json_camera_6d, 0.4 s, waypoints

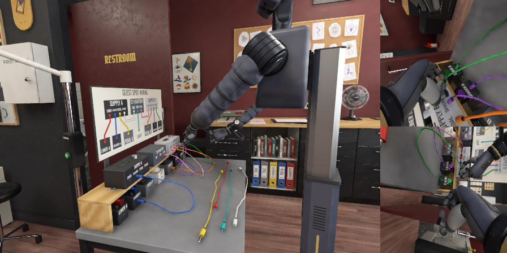R 153 118 1417, -46 60 65, -79 5 -61, 7, tips 18 31 106, 18 62 108, 7 44 74, -10 41 66, -21 39 60. L -38 111 1275, -64 75 14, -25 -3 -97, 1, tips 16 -35 107, 18 -57 108, 7 -45 62, -10 -43 56, -22 -42 51. Base. Camera 435, -3 -99 -16
{"right": {"position": [0.153, 0.118, 1.417], "rotation": [0.400, 0.799, -0.449, -0.791, 0.053, -0.610], "gripper": 0.007, "thumb": [0.018, 0.031, 0.106], "index": [0.018, 0.062, 0.108], "middle": [0.007, 0.044, 0.074], "ring": [-0.010, 0.041, 0.066], "little": [-0.021, 0.039, 0.060]}, "left": {"position": [-0.038, 0.111, 1.275], "rotation": [0.724, 0.658, -0.209, -0.249, -0.034, -0.968], "gripper": 0.001, "thumb": [0.016, -0.035, 0.107], "index": [0.018, -0.057, 0.108], "middle": [0.007, -0.045, 0.062], "ring": [-0.010, -0.043, 0.056], "little": [-0.022, -0.042, 0.051]}, "base": [0.000, 0.000, 0.000]}

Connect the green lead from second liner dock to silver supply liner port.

{"right": {"position": [0.154, 0.118, 1.417], "rotation": [0.399, 0.799, -0.449, -0.791, 0.053, -0.610], "gripper": 0.008, "thumb": [0.018, 0.031, 0.106], "index": [0.018, 0.062, 0.108], "middle": [0.007, 0.044, 0.074], "ring": [-0.010, 0.041, 0.066], "little": [-0.021, 0.040, 0.060]}, "left": {"position": [-0.047, 0.114, 1.277], "rotation": [0.734, 0.646, -0.209, -0.245, -0.035, -0.969], "gripper": 0.000, "thumb": [0.016, -0.042, 0.103], "index": [0.020, -0.049, 0.104], "middle": [0.007, -0.044, 0.063], "ring": [-0.010, -0.044, 0.056], "little": [-0.022, -0.042, 0.051]}, "base": [0.000, 0.000, 0.000]}
